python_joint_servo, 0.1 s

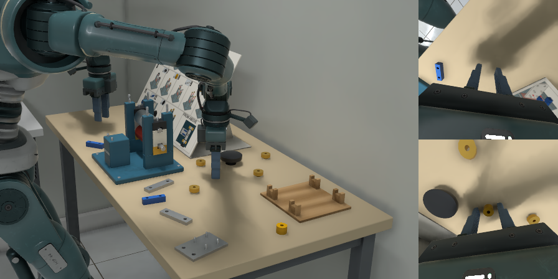R joints 85 49 -114 105 -102 64 90, 420 -231 16, 1 -1 -100, -50 -87 0, 40. L joints 82 59 -114 137 -116 73 -148, 275 206 49, -1 0 -100, 77 64 -1, 30. Torso joints 432. Base. Camera -207 -1340 576, 45 82 -35, 88 -48 1
right.servo_j([1.481, 0.853, -1.994, 1.834, -1.781, 1.119, 1.568])
right.gripper.move(0.040)
left.servo_j([1.427, 1.034, -1.983, 2.387, -2.022, 1.269, -2.586])
left.gripper.move(0.030)
torso.move(0.432)
base.move(0.000, 0.000, 0.000)

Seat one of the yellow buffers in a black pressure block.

right.servo_j([1.480, 0.853, -1.994, 1.837, -1.783, 1.119, 1.571])
right.gripper.move(0.013)
